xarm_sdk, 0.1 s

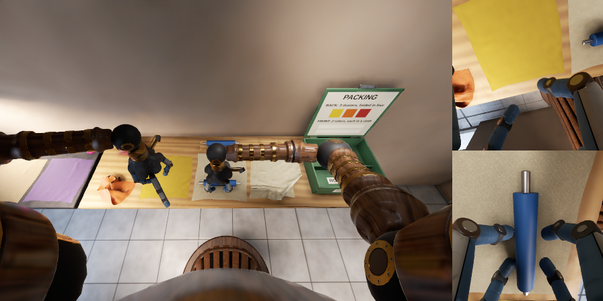R 470 37 24, -1 0 -100, -70 71 0, 65, tips 0 -43 177, 41 1 177, 1 41 176, -42 -1 177. L 439 306 167, 0 0 -100, 50 -87 0, 49, tips 0 35 179, 146 0 158, 0 -34 179, -146 0 157. Base. Head 0 56. Camera 107 2 872, 56 0 -83, 0 -100 0
right.set_servo_cartesian([470.4, 36.7, 24.3, 179.8, -0.3, -135.4])
right.set_gripper_position(282)
right.move_thumb(0.0, -43.4, 177.1)
right.move_index(41.5, 1.2, 176.8)
right.move_middle(1.5, 41.1, 176.4)
right.move_ring(-42.0, -1.4, 176.7)
left.set_servo_cartesian([438.7, 306.4, 167.3, 179.8, -0.1, 29.9])
left.set_gripper_position(215)
left.move_thumb(0.0, 34.5, 178.7)
left.move_index(146.0, 0.0, 157.7)
left.move_middle(-0.2, -34.4, 179.0)
left.move_ring(-145.8, 0.0, 157.3)
base.move(0.0, 0.0, 0.0)
head.move(-0.1, 56.0)

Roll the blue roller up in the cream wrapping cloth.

right.set_servo_cartesian([470.4, 36.7, 25.0, 179.8, -0.3, -135.4])
right.set_gripper_position(324)
right.move_thumb(0.0, -47.8, 178.1)
right.move_index(47.9, 0.2, 178.3)
right.move_middle(0.0, 47.5, 177.9)
right.move_ring(-47.4, 0.0, 178.4)
left.set_servo_cartesian([438.7, 306.6, 167.2, 179.8, -0.1, 29.9])
left.set_gripper_position(213)
left.move_thumb(0.0, 34.0, 178.7)
left.move_index(146.1, 0.0, 157.8)
left.move_middle(-0.2, -34.5, 179.0)
left.move_ring(-145.9, 0.0, 157.7)
